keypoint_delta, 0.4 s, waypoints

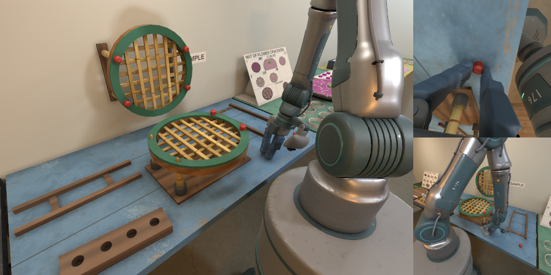R 239 499 649, -26 96 -9, 31 -1 -95, 20. Base. Camera 516, 0 54 84, 100 0 0

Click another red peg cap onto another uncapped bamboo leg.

R471378484502500491497501508 B500500500
